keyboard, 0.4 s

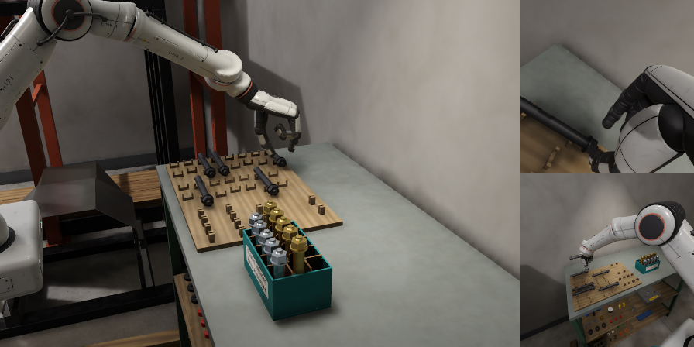R 48 478 1289, 11 99 3, 94 -12 31, 21, tips 21 37 176, 22 97 178, 9 62 105, -14 57 94, -30 55 85. Base. Camera 553, -1 40 92, 100 3 0

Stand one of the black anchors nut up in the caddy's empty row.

> d1 f2 x1
